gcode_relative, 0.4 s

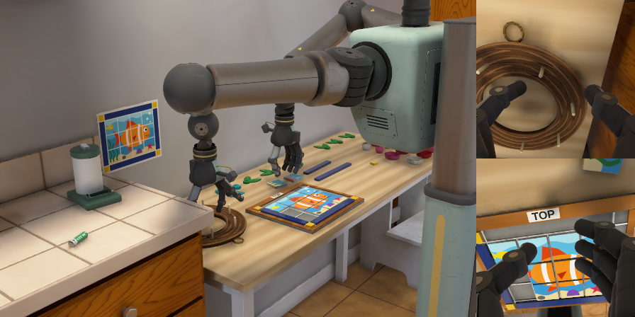R 475 10 818, 1 1 -100, 6 -100 -1, 39, tips 0 -29 145, 23 28 147, 0 28 147, -23 28 146. L 380 385 821, 1 -2 -100, -12 99 -2, 60, tips 0 39 145, 23 -101 131, 0 -38 147, -23 -102 129. Base. Camera -686 1192 1410, 72 -62 -32, -66 -75 -3

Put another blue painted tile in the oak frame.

T1 G91 G1 X63.4 Y-95.0 Z1.1 A-0.3 B-0.1 C-4.5 S39.3
T2 G91 G1 X0.0 Y0.0 Z0.0 A0.0 B0.0 C0.0 S59.8
